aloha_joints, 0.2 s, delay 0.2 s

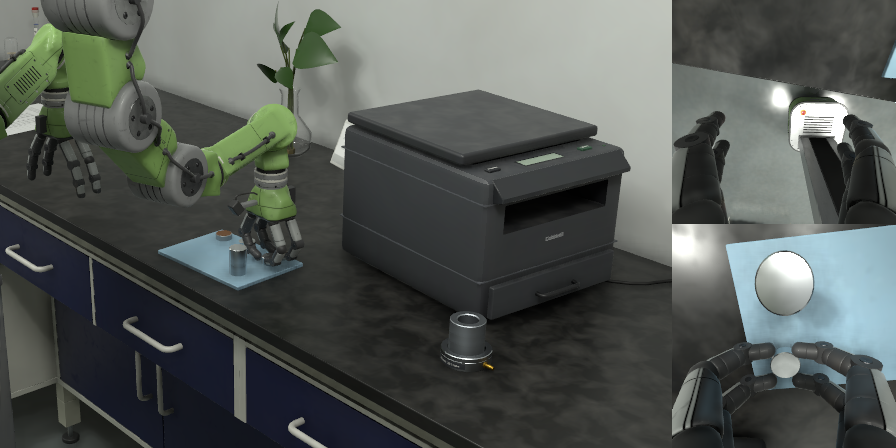R joints -11 7 26 63 141 117 71, 521 -108 833, 0 0 -100, 16 99 0, 15, tips 19 -16 130, 18 16 131, -18 16 131, -18 -16 131. L joints 16 -39 62 89 121 147 -166, 360 279 940, 0 0 -100, 0 -100 0, 126, tips 18 74 147, 18 -74 147, -18 -74 147, -18 74 147. Torso joints 796. Base. Camera -860 -1364 1630, 73 58 -36, 63 -78 2
[0.283, -0.675, 1.077, 1.557, 2.107, 2.564, -2.889, 1.00, 0.018, 0.074, 0.147, 0.018, -0.074, 0.147, -0.018, -0.074, 0.147, -0.018, 0.074, 0.147, -0.199, 0.119, 0.451, 1.094, 2.461, 2.041, 1.241, 0.12, 0.019, -0.016, 0.130, 0.018, 0.016, 0.131, -0.018, 0.016, 0.131, -0.018, -0.016, 0.131, 0.796, 0.000, 0.000, 0.000]

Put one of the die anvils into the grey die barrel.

[0.283, -0.675, 1.077, 1.557, 2.107, 2.564, -2.889, 1.00, 0.018, 0.074, 0.147, 0.018, -0.074, 0.147, -0.018, -0.074, 0.147, -0.018, 0.074, 0.147, -0.199, 0.119, 0.451, 1.095, 2.460, 2.042, 1.241, 0.06, 0.019, -0.013, 0.131, 0.018, 0.011, 0.131, -0.018, 0.014, 0.130, -0.018, -0.012, 0.131, 0.796, 0.000, 0.000, 0.000]
